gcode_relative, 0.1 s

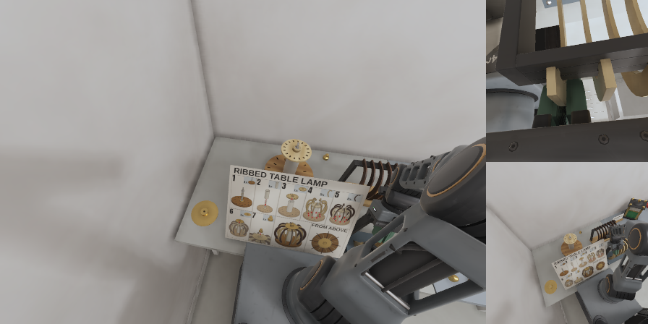R 246 -190 177, -43 1 -90, -2 -100 0, 5. Base. Camera 14 178 737, 61 10 -79, 17 -99 0

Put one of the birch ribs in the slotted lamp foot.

G91 G1 X0.5 Y-0.3 Z0.9 A0.0 B0.0 C0.0 S0.0
